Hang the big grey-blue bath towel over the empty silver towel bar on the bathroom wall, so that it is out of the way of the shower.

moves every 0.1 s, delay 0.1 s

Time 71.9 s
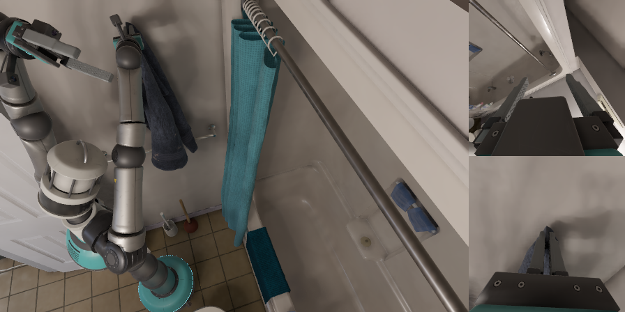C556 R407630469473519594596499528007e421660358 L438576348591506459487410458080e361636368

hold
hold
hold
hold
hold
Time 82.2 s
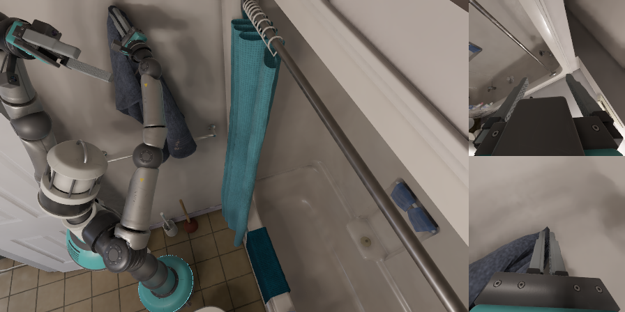C556 R399616469446467577573435523007e430671365 L438576348591506459487410458080e361636368

hold
hold
hold
hold
hold
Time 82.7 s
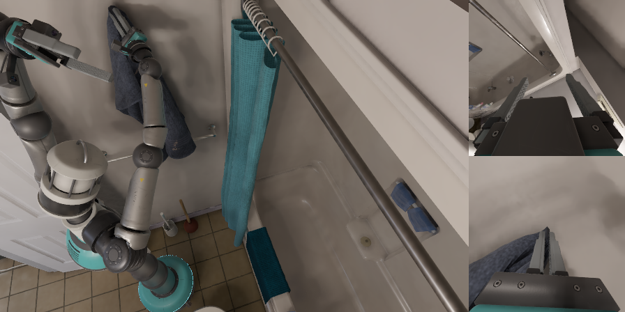C556 R399616469446467577573435523007e430671365 L438576348591506459487410458080e361636368

hold
hold
hold
hold
hold
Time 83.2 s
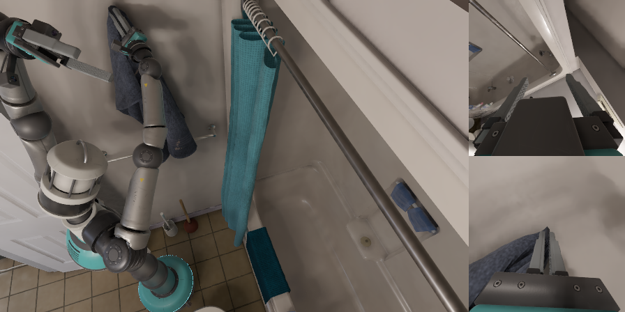C556 R399616469446467577573435523007e430671365 L438576348591506459487410458080e361636368

hold
R499501500
R499503500501499500500
R500508500501498500500
R499513500501497500500
R500519501501496500500
R500522501501496500500
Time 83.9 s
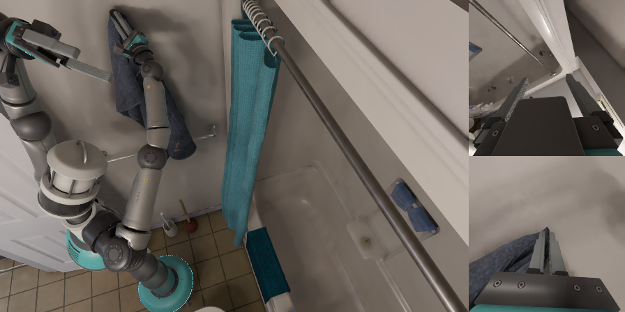C556 R399621469443466575572435525007e435676366 L438576348591506459487410458080e361636368

R499527501500496500500
R500529501499497499500
R500532501497498499500
R500533500496499498500
R500535500496500498500
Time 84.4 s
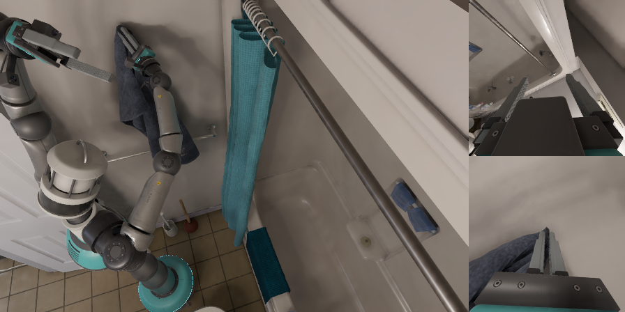C556 R399639470439470573570436532007e445686366 L438576348591506459487410458080e361636368

R500535500496500498500e518510493
R500535500495500497500e516508493
R501533499495500497500
R500531500496500498500
R500527501497500499500
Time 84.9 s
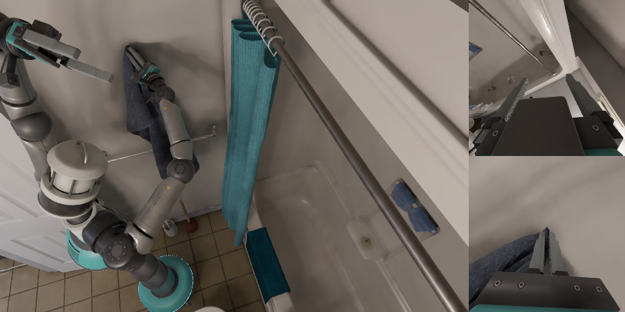C556 R399656470438479576567436537007e454693363 L438576348591506459487410458080e361636368

R500517500498500499500
R500510500498500499500
R500504499
hold
R500499500
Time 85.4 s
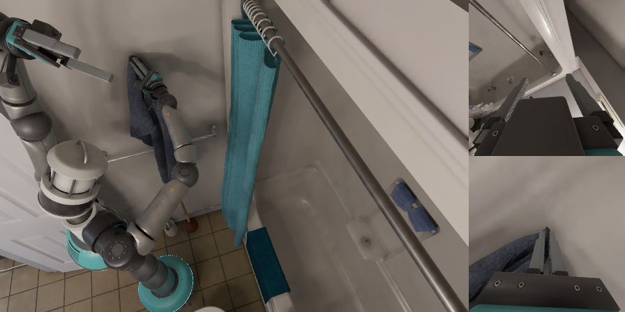C556 R399664470438482577567437539007e456695362 L438576348591506459487410458080e361636368

hold
R499499500500499500500
hold
hold
hold
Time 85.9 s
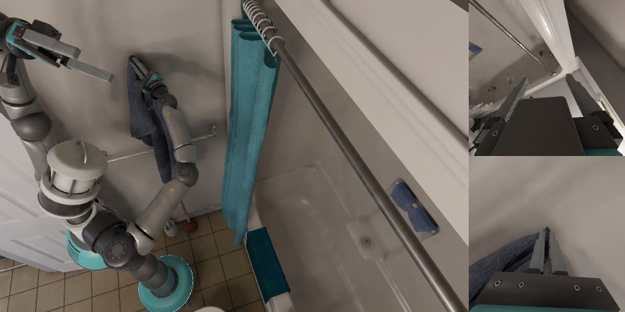C556 R399664470438482576567437540007e455695362 L438576348591506459487410458080e361636368

hold
hold
hold
hold
hold
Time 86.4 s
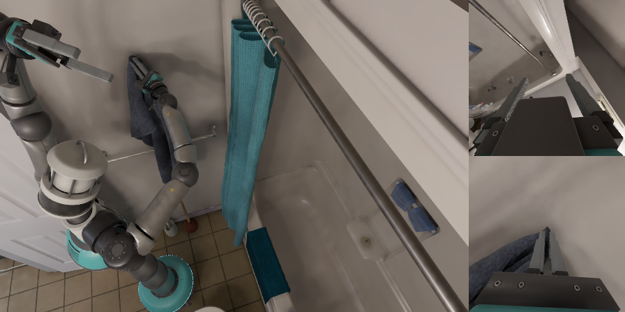C556 R399664470438482576567437540007e455695362 L438576348591506459487410458080e361636368

hold
hold
hold
hold
hold
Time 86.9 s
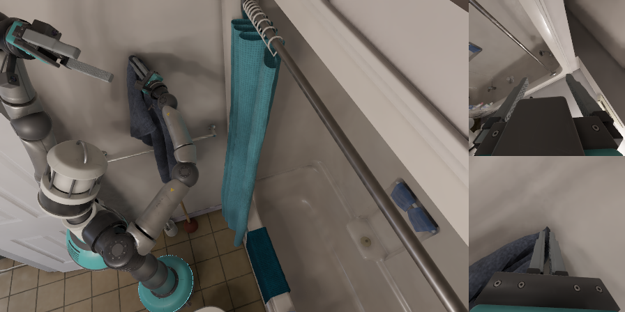C556 R399664470438482576567437540007e455695362 L438576348591506459487410458080e361636368

hold
hold
hold
hold
hold
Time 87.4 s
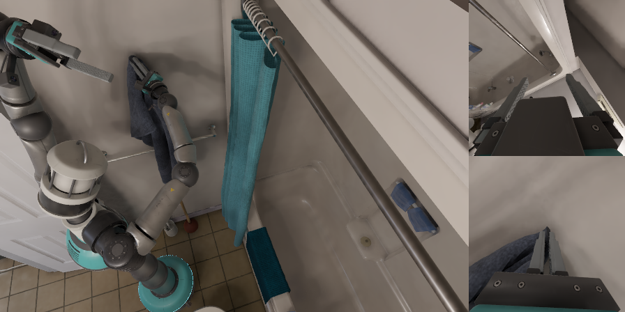C556 R399664470438482576567437540007e455695362 L438576348591506459487410458080e361636368

hold
R499495499
R499491499501500500500
R499484499502500500500
R499478499503500501500
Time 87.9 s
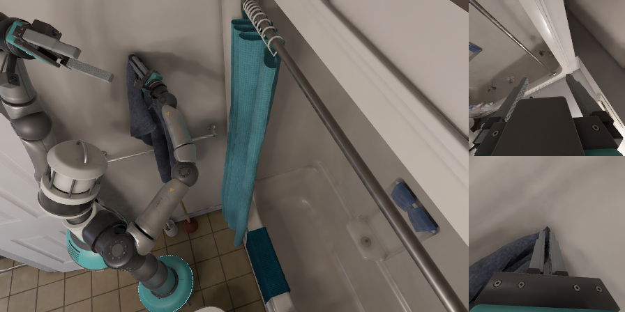C556 R399660470438482576567436539007e454693363 L438576348591506459487410458080e361636368

R498471499503501501500
R497468498503501501500
R497465497504501501500
R497465496504500502500
R496465495505500502500
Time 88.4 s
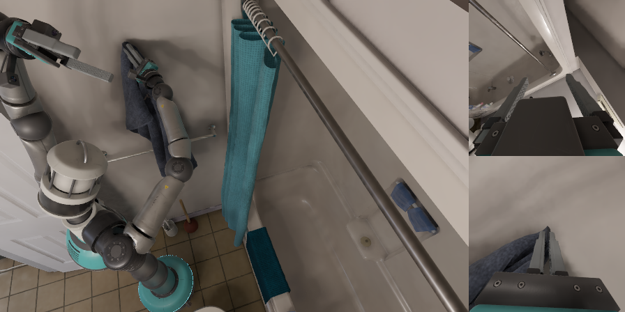C556 R398645469440476576568436534007e449685363 L438576348591506459487410458080e361636368

R495466493505501502500
R493467489504501502500
R492468486504501502500
R491471485505500502500
R491474484505500502500
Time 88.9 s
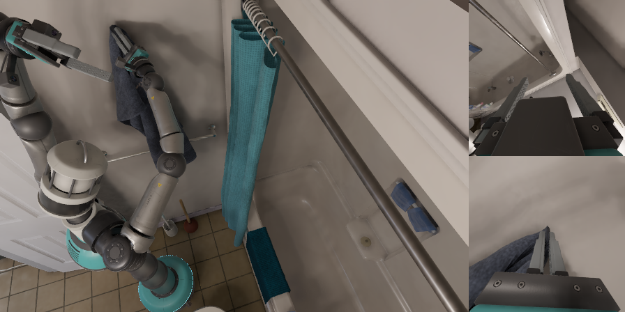C556 R394626463441468574571436529007e447677361 L438576348591506459487410458080e361636368

R491479485504500502500
R492481487
R494485489503500501500
R495487491503501501500
R497492495502501501500
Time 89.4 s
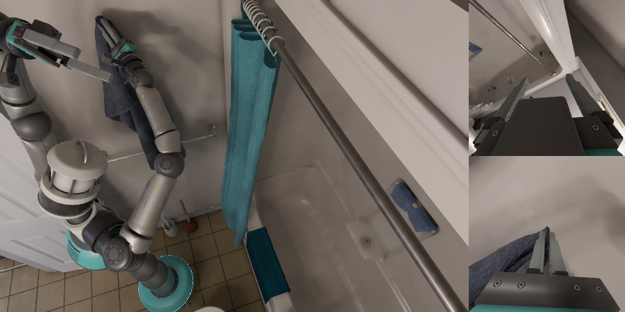C556 R390618457442464573573436526007e447672358 L438576348591506459487410458080e361636368

R499494497
R499498498
hold
hold
hold
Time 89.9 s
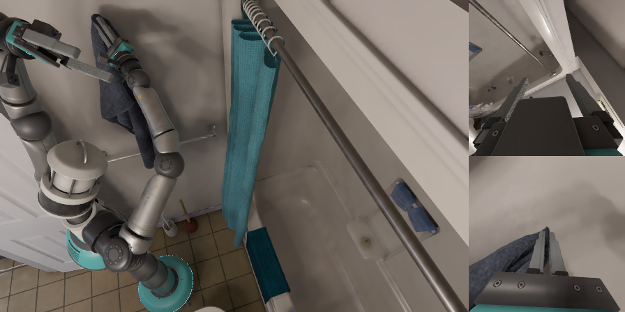C556 R390616456443463573573436525007e448671358 L438576348591506459487410458080e361636368

hold
hold
hold
hold
hold
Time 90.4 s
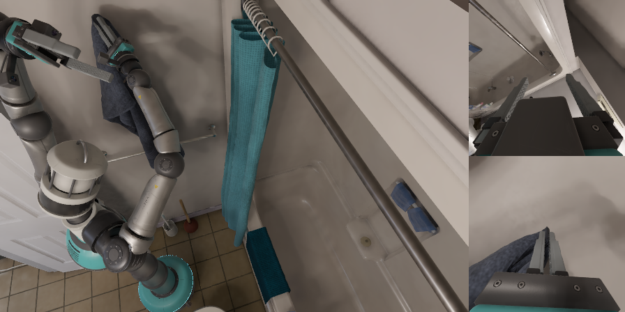C556 R390616456443463573573436525007e448672358 L438576348591506459487410458080e361636368

hold
hold
hold
hold
hold
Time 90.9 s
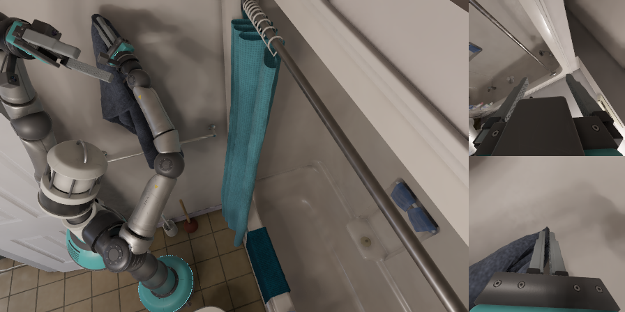C556 R390616456443463573573436525007e448672358 L438576348591506459487410458080e361636368

hold
hold
hold
hold
hold
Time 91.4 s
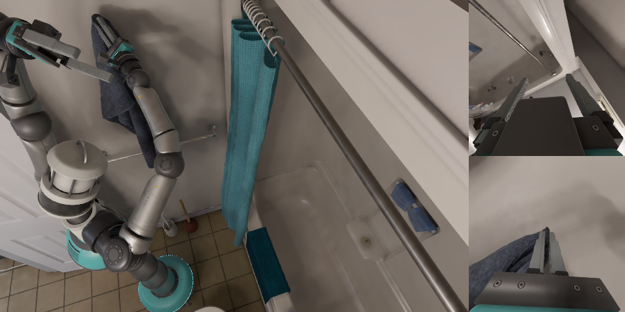C556 R390616456443463573573436525007e447672358 L438576348591506459487410458080e361636368

hold
hold
hold
hold
hold
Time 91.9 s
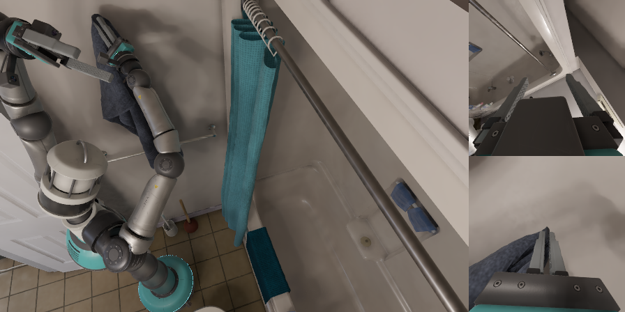C556 R390616456443463573573436525007e447672358 L438576348591506459487410458080e361636368

hold
hold
hold
hold
hold
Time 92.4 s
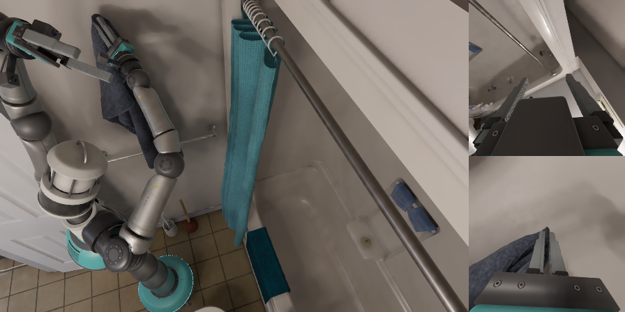C556 R390616456443463573573436525007e447672358 L438576348591506459487410458080e361636368

hold
hold
hold
hold
hold
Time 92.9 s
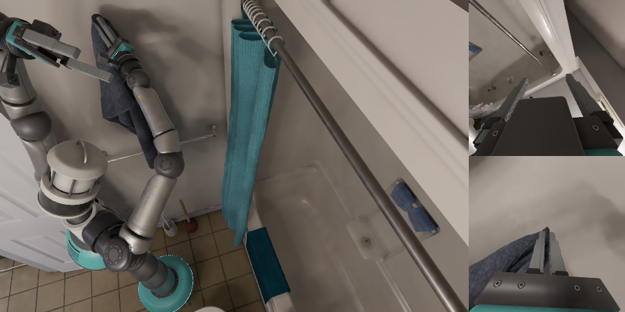C556 R390616456443463573573436525007e447672358 L438576348591506459487410458080e361636368

hold
hold
hold
hold
hold
hold
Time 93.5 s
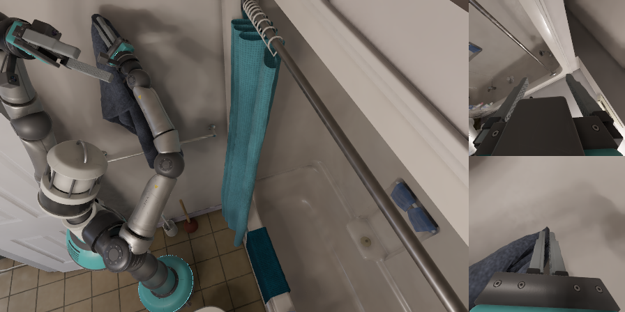C556 R390616456443463573573436525007e447672358 L438576348591506459487410458080e361636368

hold
hold
hold
R498499506501499501500
R496498512
R494498519502499501500
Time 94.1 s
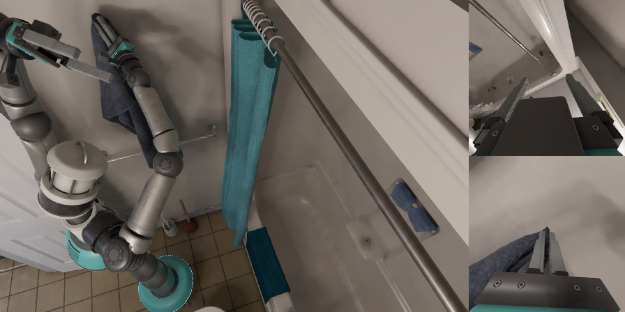C556 R389616458442462572573437526007e444673361 L438576348591506459487410458080e361636368

R493498522502499501500
R494501521501498500500
R495503515501498500500
R498510508500499500500
R500517503500499499500
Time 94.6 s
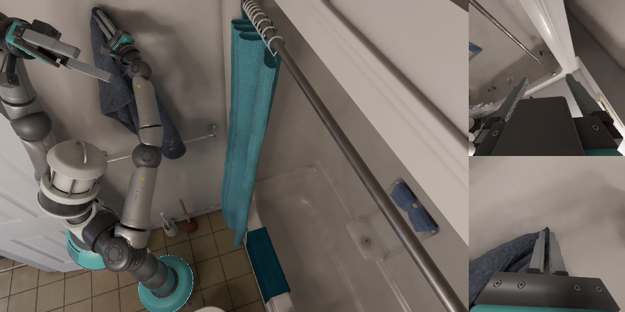C556 R386619467439462570572437528007e428675367 L437576348591506459487410458080e361636368

R503524500499498499500
R503529500498497499500
R503533500497497498500
R504535500498497497500
R505536500498497497500
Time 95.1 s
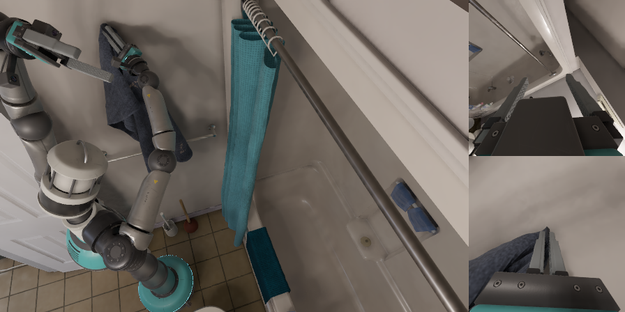C556 R388635467435467569569436534007e440686368 L438576348591506459487410458080e361636368

R506536501497497497500e516515498
R506536501497498497500e515514497 Le500500499
R505535501498499497500
R504532500498500497500
R504528500498500497500
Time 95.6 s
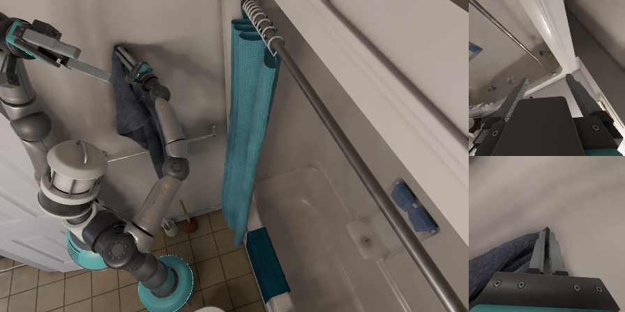C556 R391654468432474569564434539007e449695366 L438576348591506459487410458080e361636368

R503522501
R502515501499499498500
R501507500
hold
R499499499500500500500
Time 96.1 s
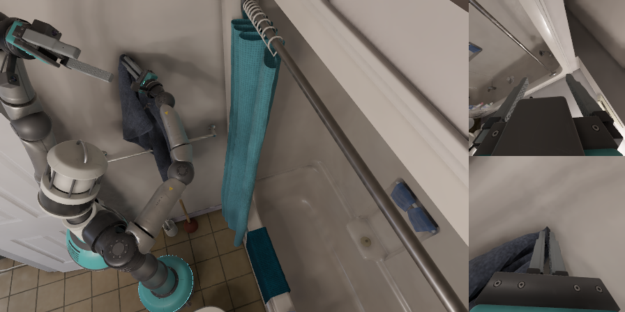C556 R392662468431477569562433541007e451699366 L438576348591506459487410458080e361636368

hold
hold
hold
hold
hold
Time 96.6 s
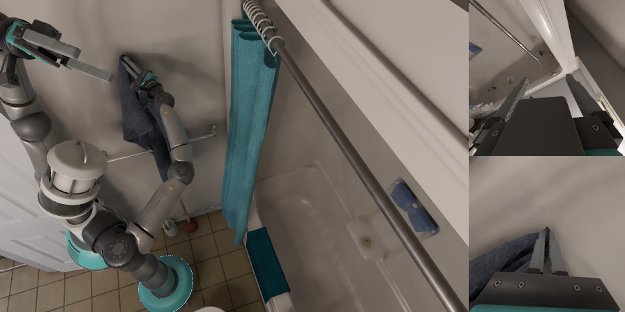C556 R392662468431477569563433541007e451698366 L438576348591506459487410458080e361636368

hold
R499499500
hold
hold
hold
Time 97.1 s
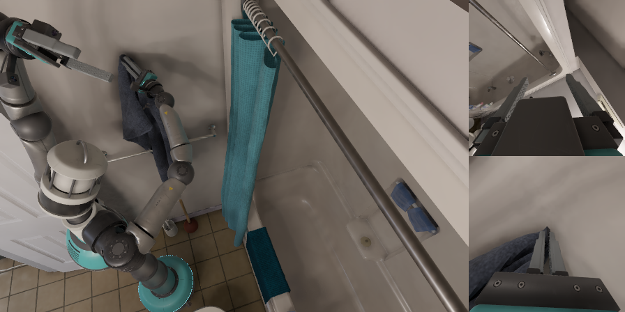C556 R392662468431477569563433541007e451698366 L438576348591506459487410458080e361636368

hold
hold
hold
hold
hold
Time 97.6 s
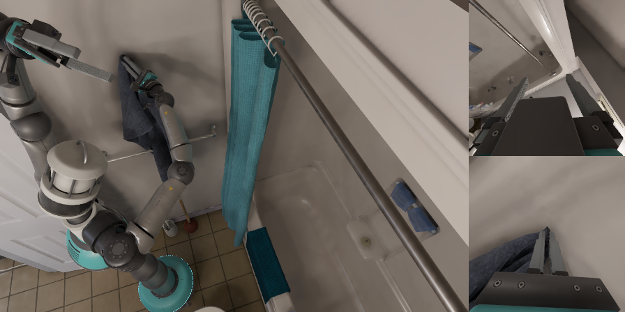C556 R392662468431477569563433541007e451698366 L438576348591506459487410458080e361636368

hold
hold
hold
hold
hold
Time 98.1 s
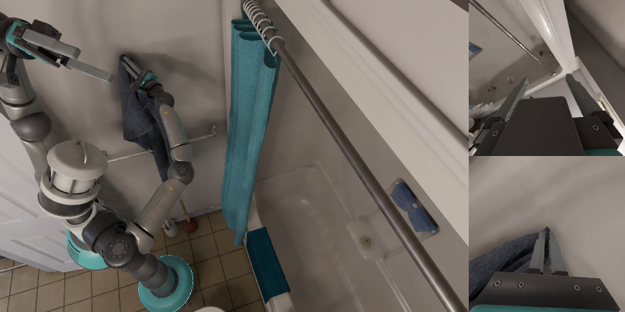C556 R392662468431477569563433541007e451698366 L438576348591506459487410458080e361636368

hold
hold
hold
hold
hold
hold
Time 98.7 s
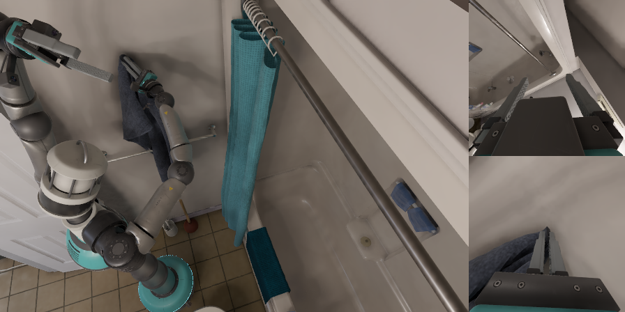C556 R392662468431477569563433541007e451698366 L438576348591506459487410458080e361636368

hold
hold
hold
hold
hold
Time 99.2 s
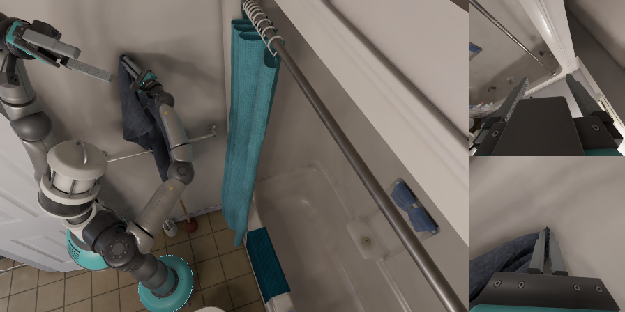C556 R392662468431477569563433541007e451698366 L438576348591506459487410458080e361636368

hold
hold
hold
hold
hold
hold
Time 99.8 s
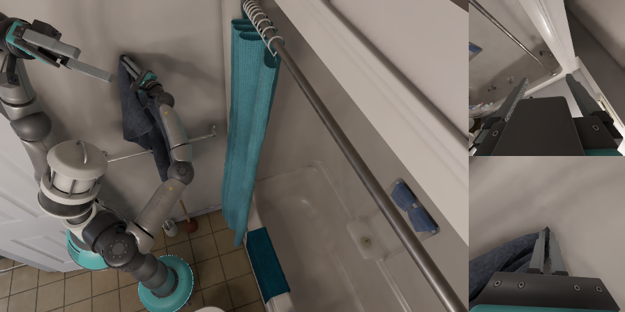C556 R392662468431477569563433541007e451698366 L438576348591506459487410458080e361636368

hold
hold
hold
R500503500499499500500
R500509500499499501500
R501519500497500503500
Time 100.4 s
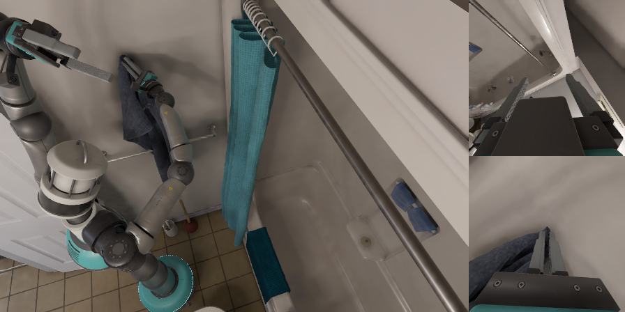C556 R392664468431478569563434542007e451699366 L438576348591506459487410458080e361636368

R502528500496500505500
R503536500494501507500
R503542500493502509500
R503546499492504511500
R504547499492506513500
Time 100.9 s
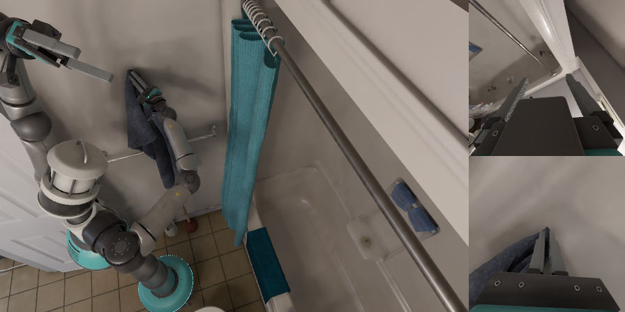C556 R393684468437477574573450546007e456715363 L438576348591506459487410458080e361636368

R504548499492507513500
R505549499491508512500
R506549498491508510500
R506550497491508509500
R506551498491508508500
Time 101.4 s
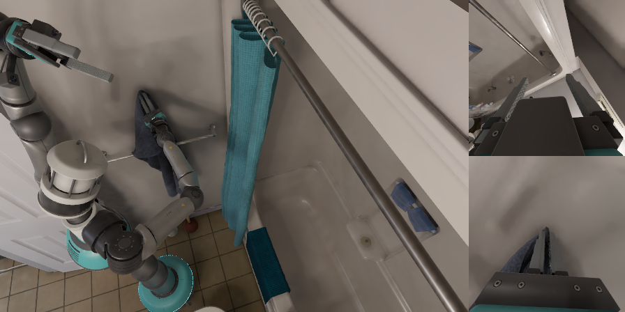C556 R396714467455480587588476540007e456734357 L438576348591506459487410458080e362636368

R506550498491507506500
R505550498491507504500
R504551498490506503500
R504552499490505502500e491521490
R505551499491505501500e490520491
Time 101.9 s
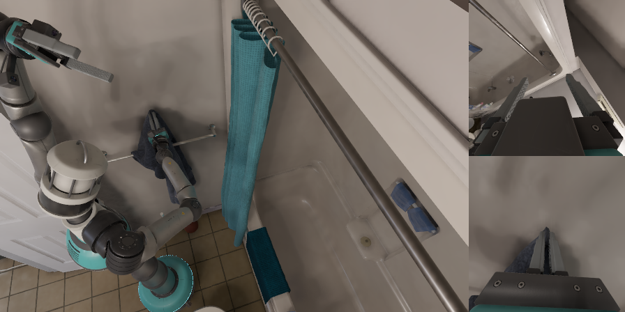C556 R399743466466494594594488533007e452747351 L438576348591506459487410458080e361636368

R504550498491504501500e492516492
R504549498491504500500
R504547497492503499500
R504543497492502499500
R503539497493502499500
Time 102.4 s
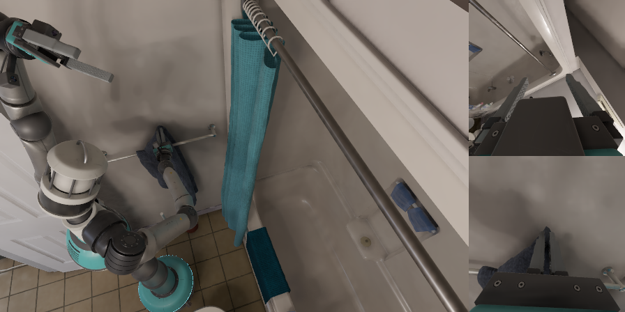C556 R401768464472509596595491529007e448754347 L438576348591506459487410458080e361636368

R503534497494502499500
R502526498495502499500
R501519499496502499500
R501513499
R500508499498500500500
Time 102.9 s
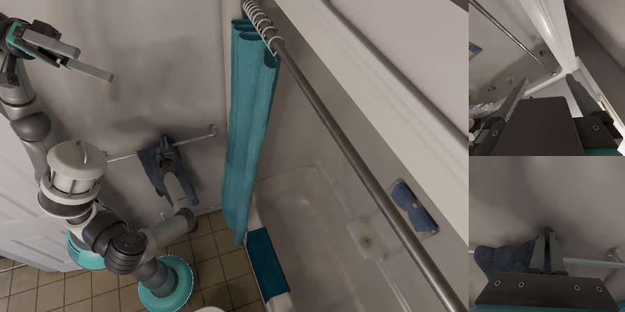C556 R402780463475516595596492527007e445757346 L438576348591506459487410458080e361636368

hold
R501501500
R501500500500501500500
hold
hold
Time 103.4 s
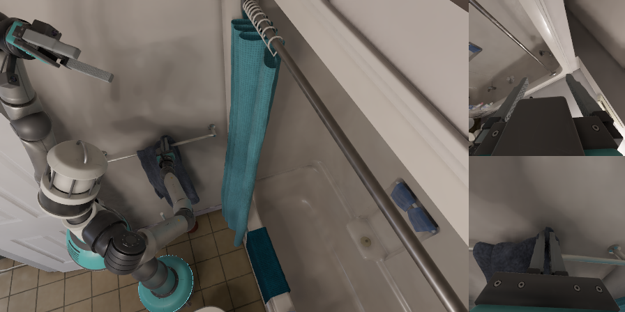C556 R402780463475517595596492527007e446757346 L438576348591506459487410458080e361636368

hold
hold
hold
hold
hold
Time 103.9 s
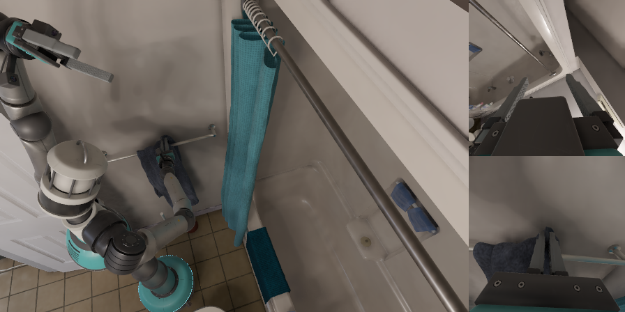C556 R402780463475517595596492527007e446757346 L438576348591506459487410458080e361636368

hold
hold
hold
hold
hold
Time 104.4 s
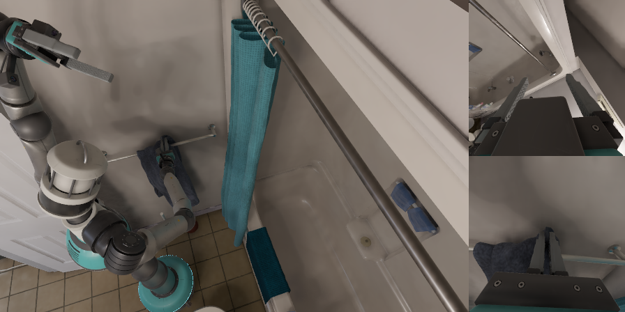C556 R402780463475517595596492527007e446757346 L438576348591506459487410458080e361636368

hold
hold
hold
hold
hold
